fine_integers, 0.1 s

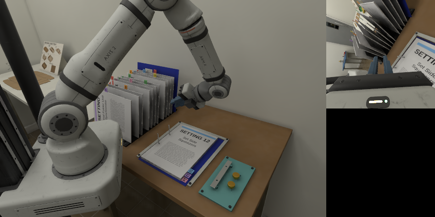R 404 257 192, -62 59 -51, 66 4 -75, 14. Base. Camera 280 -510 609, 8 87 -49, 99 -14 -8
40447,25724,19228,-16708,-12959,1782,1447,0,0,0

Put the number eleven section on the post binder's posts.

38395,29310,21425,-16196,-14989,1640,1447,32,0,0
